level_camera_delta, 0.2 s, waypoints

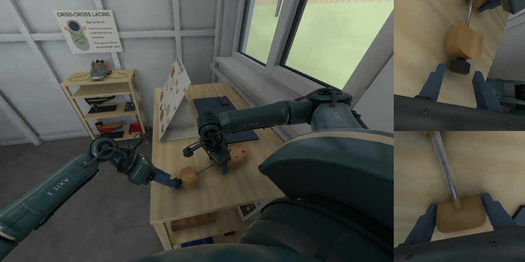R 78 452 364, 22 97 14, -52 0 86, 69. L -90 426 278, 73 68 2, 45 -46 -76, 44. Base. Head -39 39. Camera 1230, 0 63 78, 100 0 0

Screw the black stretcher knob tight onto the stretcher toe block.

R500503500500500501490 L517517501501500500500 B500500500
